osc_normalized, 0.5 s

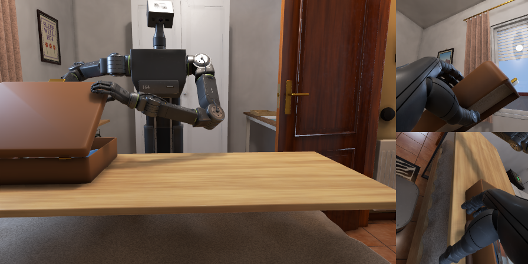R 193 -362 903, 0 0 -100, 42 91 0, 80, tips 13 -7 104, 18 86 105, 3 86 106, -11 86 102, -23 84 88. L 425 -201 1077, -13 -97 -19, -58 23 -78, 51, tips 13 -8 105, 18 -71 106, 3 -71 105, -10 -71 102, -23 -73 92. Base. Camera 1470 128 1090, -99 4 -15, 5 100 0

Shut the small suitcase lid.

[0.000, 0.000, 0.000, 0.000, 0.000, 0.000, -0.98, 0.000, 0.000, 0.000, 0.000, 0.000, 0.000, 0.000, 0.000, 0.000, 0.000, 0.000, 0.000, 0.000, 0.000, 0.000, -0.159, -0.006, -0.235, 0.067, -0.242, -0.039, -0.21, 0.000, 0.000, 0.000, 0.000, 0.000, 0.000, 0.000, 0.000, 0.000, 0.000, 0.000, 0.000, 0.000, 0.000, 0.000, 0.000, 0.000, 0.000]
